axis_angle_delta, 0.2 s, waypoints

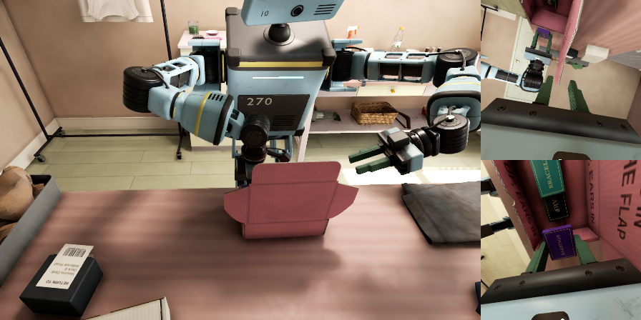R 455 -105 120, 0 0 -100, 100 2 0, 49. L 544 136 284, 2 -93 -37, 100 4 -4, 31. Base. Camera 1044 -178 687, -79 5 -61, 5 100 1

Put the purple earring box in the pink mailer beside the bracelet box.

right position: 0.0 3.6 -1.6; rotation: 0.80 -0.57 0.19 0.3; gripper: 4.6
left position: 0.0 0.0 0.0
base: 0.0 0.0 0.0
